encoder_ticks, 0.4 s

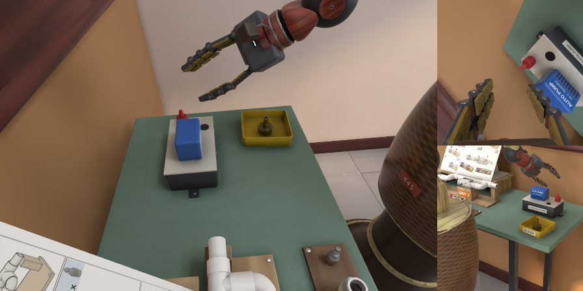R joints 20 2 49 108 -1 -34 121, 621 -213 199, 77 -27 -58, -30 64 -71, 60. Torso joints 268. Camera 623 277 474, -4 -71 -70, -99 11 -5
2276,2075,2601,3273,2039,1664,3420,60,268

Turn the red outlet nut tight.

done
